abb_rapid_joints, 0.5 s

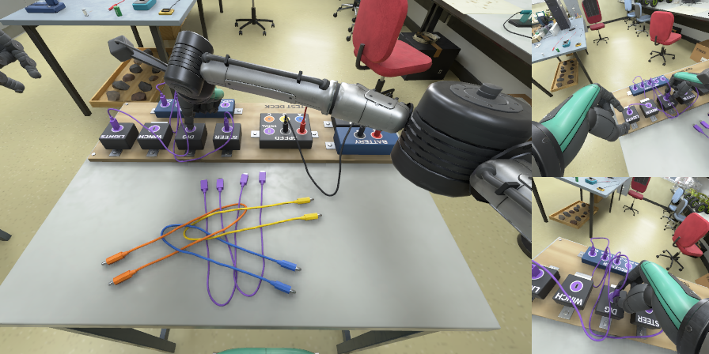R joints 92 1 -84 72 45 -70 90, 602 169 70, 5 33 -94, 99 -12 1, 1, tips 11 34 125, 17 56 127, 7 45 63, -10 43 56, -22 41 51. L joints 89 87 -61 97 109 -66 17, 522 383 212, 0 -46 -89, -100 1 -1, 13, tips 15 -27 124, 15 -66 125, 6 -43 74, -10 -40 66, -21 -39 59. Torso joints 198. Base. Head 0 40. Camera 161 0 400, 64 0 -77, 0 -100 0
T_ROB_R: MoveAbsJ [92.4,0.8,-83.9,72.5,45.1,-70.0,89.9], vmax, fine, tool0;
T_ROB_R: g_MoveTo 1.3;
T_ROB_R: Set_thumb [11.3,34.3,125.2];
T_ROB_R: Set_index [17.5,56.3,126.8];
T_ROB_R: Set_middle [6.6,44.9,62.7];
T_ROB_R: Set_ring [-9.9,42.7,56.0];
T_ROB_R: Set_little [-21.8,41.5,50.7];
T_ROB_L: MoveAbsJ [89.4,87.0,-61.4,96.6,108.7,-65.5,17.1], vmax, fine, tool0;
T_ROB_L: g_MoveTo 12.8;
T_ROB_L: Set_thumb [14.8,-27.0,124.3];
T_ROB_L: Set_index [15.2,-66.4,125.3];
T_ROB_L: Set_middle [6.3,-43.2,74.1];
T_ROB_L: Set_ring [-9.7,-40.3,66.0];
T_ROB_L: Set_little [-21.5,-38.7,59.4];
Set_torso [198.1];
Set_base [0.0,0.0,0.0];
Set_head [0.0,39.9];

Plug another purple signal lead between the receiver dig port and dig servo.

T_ROB_R: MoveAbsJ [92.2,0.5,-84.1,73.0,44.2,-71.0,91.6], vmax, fine, tool0;
T_ROB_R: g_MoveTo 0.0;
T_ROB_R: Set_thumb [17.0,56.8,117.5];
T_ROB_R: Set_index [19.7,34.8,117.8];
T_ROB_R: Set_middle [6.5,45.0,63.0];
T_ROB_R: Set_ring [-10.0,42.8,55.8];
T_ROB_R: Set_little [-21.6,41.5,50.4];
T_ROB_L: MoveAbsJ [89.4,87.0,-61.4,96.6,108.8,-65.5,17.1], vmax, fine, tool0;
T_ROB_L: Set_thumb [14.7,-27.1,124.3];
T_ROB_L: Set_index [15.0,-66.4,125.3];
T_ROB_L: Set_middle [6.6,-43.1,73.2];
T_ROB_L: Set_ring [-9.8,-40.3,66.2];
T_ROB_L: Set_little [-21.0,-39.6,59.0];
Set_head [0.2,39.8];
